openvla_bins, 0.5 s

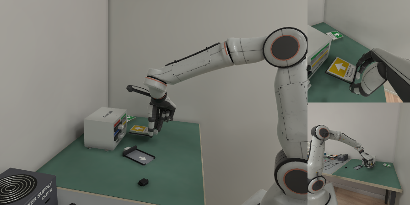R 6 124 1006, -11 95 29, 31 -25 92, 62, tips 23 18 177, 33 113 178, 9 89 178, -15 61 79, -31 59 72. Base. Camera 1251, 6 -96 -27

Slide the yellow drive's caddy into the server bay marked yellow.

106 122 132 128 128 128 87 128 128 128 128 128 128 128 128 128 128 128 128 128 128 128 128 128 128
